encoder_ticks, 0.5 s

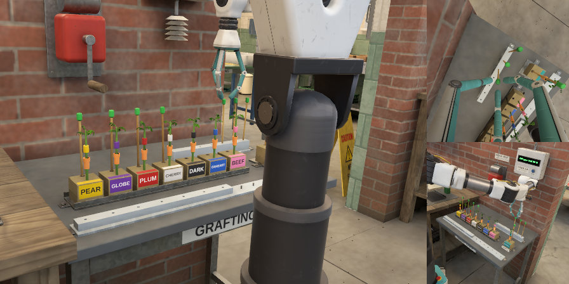R joints 75 38 -76 57 -103 88 11, 665 -280 199, 0 0 -100, -99 -12 0, 29, tips 0 -21 199, 18 10 199, -18 10 199. Torso joints 463. Camera -446 414 401, 83 -49 -27, -50 -86 5
2902,2483,1188,2697,877,3044,2172,29,0,-21,199,18,10,199,-18,10,199,463

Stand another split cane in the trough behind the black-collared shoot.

2890,2480,1186,2691,875,3031,2169,10,0,-12,199,11,6,199,-11,7,199,463
